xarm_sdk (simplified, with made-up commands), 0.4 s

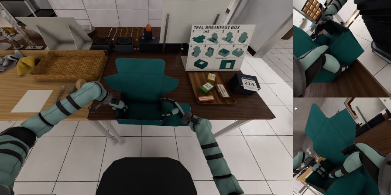R 412 -78 868, -1 100 -4, 100 1 9, 73, tips 16 -2 105, 18 82 105, 5 83 105. L 423 144 798, 1 1 -100, 4 100 1, 3, tips 13 -30 103, 19 -46 104, 4 -47 103. Base. Head 0 47. Camera 136 0 1350, 57 0 -82, 0 -100 0
right.set_servo_cartesian([412.2, -77.9, 868.4, 116.1, -84.4, 154.5])
right.set_gripper_position(765)
right.move_thumb(15.9, -2.4, 104.9)
right.move_index(17.7, 82.2, 105.2)
right.move_middle(4.8, 83.2, 105.3)
left.set_servo_cartesian([423.1, 144.0, 798.1, 179.6, 0.4, 177.7])
left.set_gripper_position(34)
left.move_thumb(13.0, -30.4, 103.0)
left.move_index(19.4, -45.8, 103.9)
left.move_middle(4.0, -46.7, 102.9)
base.move(0.0, 0.0, 0.0)
head.move(0.0, 47.4)

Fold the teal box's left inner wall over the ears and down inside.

right.set_servo_cartesian([413.1, -77.0, 867.0, 114.5, -84.4, 156.0])
right.set_gripper_position(772)
right.move_thumb(12.6, -3.3, 104.4)
right.move_index(17.6, 82.3, 105.2)
right.move_middle(3.7, 82.4, 105.3)
left.set_servo_cartesian([421.7, 141.1, 786.5, 179.8, 0.0, 177.4])
left.set_gripper_position(0)
left.move_thumb(16.9, -58.9, 88.2)
left.move_index(16.1, -29.6, 95.7)
left.move_middle(4.1, -40.3, 100.0)
